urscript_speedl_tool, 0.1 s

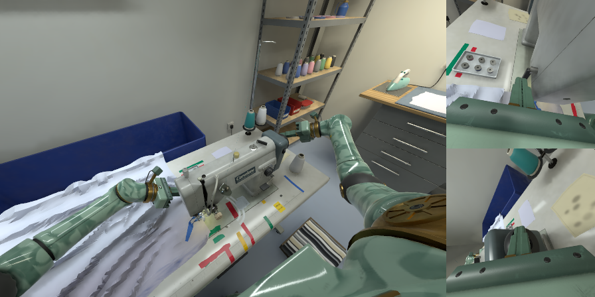R 282 448 587, -77 51 39, 63 71 31, 0. L -160 554 350, 72 58 39, 51 -6 -86, 0. Base. Head -28 42. Camera 672, 0 67 74, 100 0 0

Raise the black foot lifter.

speedl(in_tool([-0.139, 0.093, -0.030, 0.00, 0.00, 0.00]), a=5) # right
rq_move(255) # right
speedl(in_tool([0.000, 0.000, 0.000, 0.00, 0.00, 0.00]), a=5) # left
rq_move(243) # left
set_base([0.000, 0.000, 0.00])
set_head([0.00, 0.00])
